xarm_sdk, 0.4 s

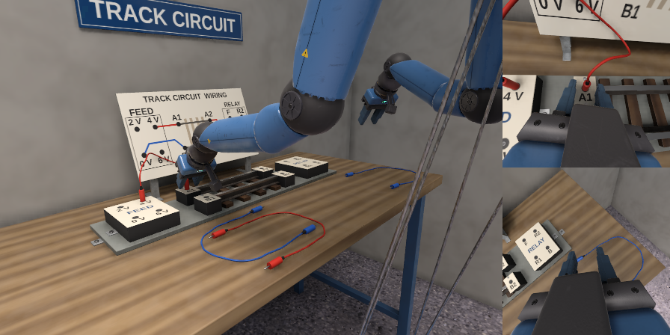R 432 -436 211, 55 -34 -77, -53 -85 0, 38. L 666 167 77, 73 -12 -67, -17 -98 -1, 38. Base. Camera -102 608 342, 72 -65 -26, -68 -74 -4
right.set_servo_cartesian([432.3, -435.9, 211.0, -179.9, -39.9, -31.9])
right.set_gripper_position(347)
left.set_servo_cartesian([666.2, 167.4, 77.2, -179.3, -47.9, -10.5])
left.set_gripper_position(344)
base.move(0.0, 0.0, 0.0)

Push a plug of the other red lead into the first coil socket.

right.set_servo_cartesian([433.2, -430.6, 209.2, -179.3, -39.7, -32.2])
left.set_servo_cartesian([663.9, 167.8, 79.7, -179.4, -47.8, -10.5])
base.move(0.1, 0.0, 0.0)
